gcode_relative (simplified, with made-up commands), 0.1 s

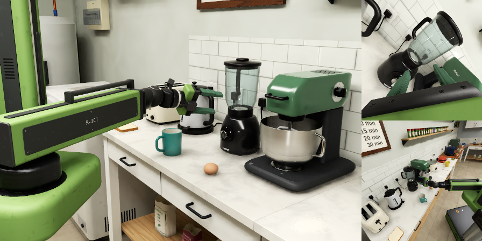R 412 667 220, 80 57 -18, 38 -26 89, 68. Camera 534 -661 506, -18 95 -26, 98 19 0

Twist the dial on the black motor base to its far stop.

G91 G1 X-0.1 Y-0.1 Z-9.5
